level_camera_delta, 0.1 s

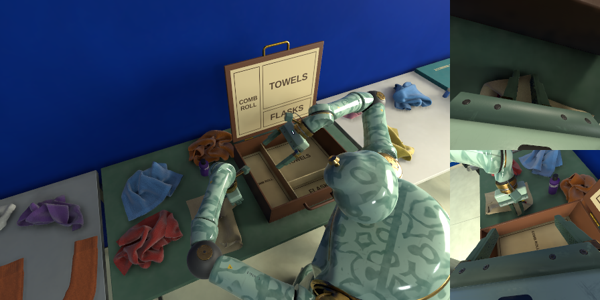R 142 723 607, -74 64 -22, -29 0 96, 110. L 6 905 527, 23 97 10, 38 0 -93, 23. Base. Camera 924, -3 75 66, 100 5 0

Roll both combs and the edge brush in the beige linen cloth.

R500500500 L500507500500500500500 B500500500
